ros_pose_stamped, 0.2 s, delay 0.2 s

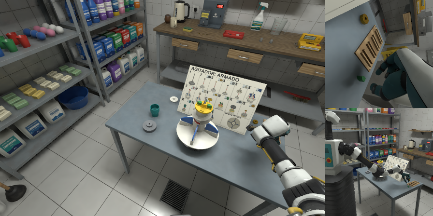R 340 -737 69, -38 -37 -85, 71 -70 -1, 11, tips 15 28 124, 15 65 125, 6 43 74, -10 40 66, -21 39 60. Base. Head -18 42. Camera 87 -32 733, 68 -23 -70, -31 -95 1
pose: {position: {x: 0.3397, y: -0.7366, z: 0.0694}, orientation: {x: 0.886, y: 0.372, z: -0.255, w: 0.104}}
gripper: {position: 0.0108}
thumb: {thumb_x: 0.0149, thumb_y: 0.0283, thumb_z: 0.1242}
index: {index_x: 0.0154, index_y: 0.0649, index_z: 0.1254}
middle: {middle_x: 0.0065, middle_y: 0.0432, middle_z: 0.0741}
ring: {ring_x: -0.0098, ring_y: 0.0400, ring_z: 0.0660}
little: {little_x: -0.0211, little_y: 0.0393, little_z: 0.0597}
base: {forward: 0.0000, left: 0.0000, turn_left: 0.000}
head: {pan: -0.313, tilt: 0.734}

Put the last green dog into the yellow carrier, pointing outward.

pose: {position: {x: 0.3376, y: -0.7419, z: 0.0523}, orientation: {x: 0.888, y: 0.369, z: -0.256, w: 0.102}}
gripper: {position: 0.0107}
thumb: {thumb_x: 0.0150, thumb_y: 0.0289, thumb_z: 0.1242}
index: {index_x: 0.0148, index_y: 0.0649, index_z: 0.1254}
middle: {middle_x: 0.0064, middle_y: 0.0436, middle_z: 0.0735}
ring: {ring_x: -0.0099, ring_y: 0.0404, ring_z: 0.0659}
little: {little_x: -0.0208, little_y: 0.0394, little_z: 0.0597}
base: {forward: 0.0001, left: -0.0001, turn_left: 0.000}
